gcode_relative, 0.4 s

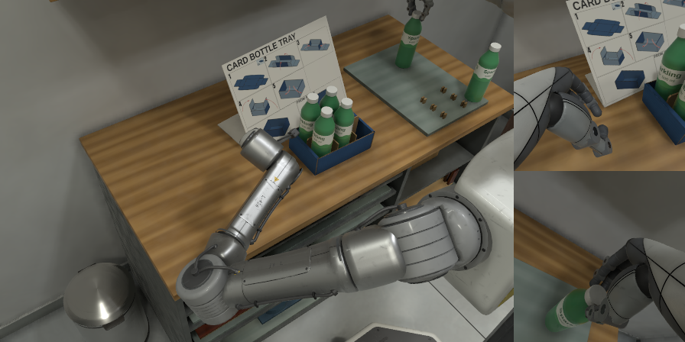R 811 -605 226, 0 0 -100, 99 -12 0, 27, tips 14 25 135, 26 67 136, 7 68 136, -11 43 71. L 609 145 141, -1 -42 -91, -100 3 0, 6, tips 17 -35 122, 18 -66 123, 7 -47 80, -11 -43 71. Base. Camera -117 688 1115, 54 -37 -75, -56 -83 1

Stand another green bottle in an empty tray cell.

T1 G91 G1 X-0.8 Y-0.9 Z0.9 A0.0 B0.0 C0.0 S9.2
T1 M100 (thumb) 1.5 12.5 -3.7
T1 M100 (index) -1.8 -7.5 -2.6
T1 M100 (middle) 0.3 -5.6 -2.6
T1 M100 (ring) 0.0 0.0 -4.6
T2 G91 G1 X0.0 Y0.0 Z0.0 A0.0 B0.0 C0.0 S6.0
